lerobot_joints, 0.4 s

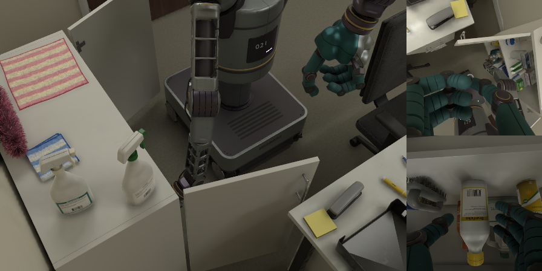R joints 42 112 -25 53 61 -52 -86, 348 -766 216, -3 -84 -54, 100 -5 2, 113, tips 0 -70 232, 37 67 234, 0 71 235, -37 68 234. L joints -30 39 1 84 -2 62 98, 633 -205 1067, -8 -27 -96, -41 -87 28, 0, tips 0 0 232, 37 -17 173, 0 -17 173, -37 -17 173. Torso joints 11. Camera 1176 -953 2057, -48 31 -82, 55 84 -1
{"right_j1.pos": 42.5, "right_j2.pos": 112.4, "right_j3.pos": -25.3, "right_j4.pos": 53.5, "right_j5.pos": 61.2, "right_j6.pos": -51.6, "right_j7.pos": -86.5, "right_grip.pos": 56, "right_thumb_x.pos": 0.0, "right_thumb_y.pos": -70.4, "right_thumb_z.pos": 231.7, "right_index_x.pos": 36.8, "right_index_y.pos": 66.9, "right_index_z.pos": 234.1, "right_middle_x.pos": 0.0, "right_middle_y.pos": 71.0, "right_middle_z.pos": 234.7, "right_ring_x.pos": -36.8, "right_ring_y.pos": 67.6, "right_ring_z.pos": 234.4, "left_j1.pos": -30.0, "left_j2.pos": 39.5, "left_j3.pos": 1.2, "left_j4.pos": 84.5, "left_j5.pos": -2.4, "left_j6.pos": 61.9, "left_j7.pos": 98.0, "left_grip.pos": 0, "left_thumb_x.pos": 0.0, "left_thumb_y.pos": -0.4, "left_thumb_z.pos": 231.6, "left_index_x.pos": 36.8, "left_index_y.pos": -17.5, "left_index_z.pos": 172.8, "left_middle_x.pos": 0.0, "left_middle_y.pos": -17.4, "left_middle_z.pos": 172.8, "left_ring_x.pos": -36.8, "left_ring_y.pos": -17.4, "left_ring_z.pos": 172.8, "t1.pos": 10.8}

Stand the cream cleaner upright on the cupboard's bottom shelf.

{"right_j1.pos": 37.0, "right_j2.pos": 111.1, "right_j3.pos": -22.7, "right_j4.pos": 62.2, "right_j5.pos": 62.1, "right_j6.pos": -56.4, "right_j7.pos": -82.0, "right_grip.pos": 55, "right_thumb_x.pos": 0.0, "right_thumb_y.pos": -70.8, "right_thumb_z.pos": 231.7, "right_index_x.pos": 36.9, "right_index_y.pos": 67.2, "right_index_z.pos": 234.1, "right_middle_x.pos": 0.0, "right_middle_y.pos": 68.0, "right_middle_z.pos": 234.7, "right_ring_x.pos": -36.9, "right_ring_y.pos": 67.9, "right_ring_z.pos": 234.3, "left_j1.pos": -30.1, "left_j2.pos": 39.5, "left_j3.pos": 1.2, "left_j4.pos": 84.5, "left_j5.pos": -2.4, "left_j6.pos": 61.9, "left_j7.pos": 98.0, "left_grip.pos": 0, "left_thumb_x.pos": 0.0, "left_thumb_y.pos": -0.3, "left_thumb_z.pos": 231.5, "left_index_x.pos": 36.9, "left_index_y.pos": -17.6, "left_index_z.pos": 172.8, "left_middle_x.pos": 0.0, "left_middle_y.pos": -17.3, "left_middle_z.pos": 172.7, "left_ring_x.pos": -36.9, "left_ring_y.pos": -17.6, "left_ring_z.pos": 172.8, "t1.pos": 10.8}
